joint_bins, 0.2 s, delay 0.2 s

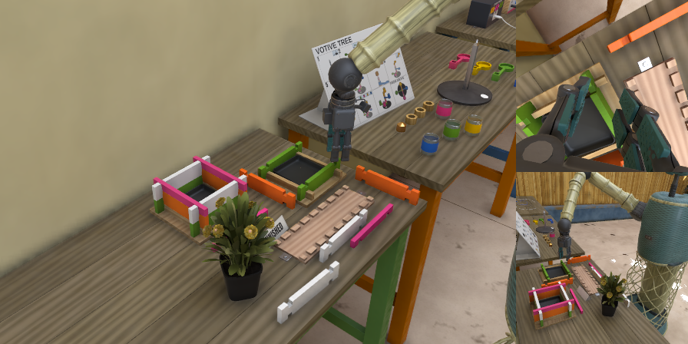R joints 132 40 24 110 -67 -49 7, 693 -319 105, 0 -1 -100, -59 81 -1, 42. Torso joints 648. Base. Camera 224 890 911, 43 -70 -57, -85 -52 0

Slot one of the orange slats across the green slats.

139 131 116 143 122 135 165 97 129 128 128 128
